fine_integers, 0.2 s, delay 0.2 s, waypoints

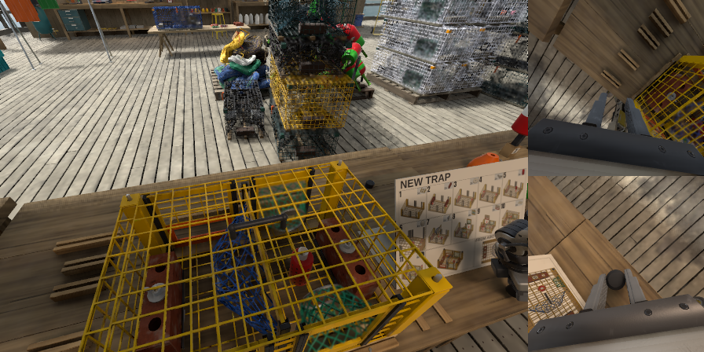R 230 -707 754, -24 -44 -87, -87 49 0, 30. L 290 400 1071, 0 0 -100, 50 -87 0, 32. Base. Head -13 40. Camera 123 -20 1348, 75 -17 -64, -23 -97 0
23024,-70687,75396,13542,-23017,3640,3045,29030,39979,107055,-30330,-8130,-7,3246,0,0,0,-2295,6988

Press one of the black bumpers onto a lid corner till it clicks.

25008,-65305,82632,15929,-21744,4040,2063,28991,40004,107052,-30335,-8131,-13,3246,-9,0,-2,-2270,6986
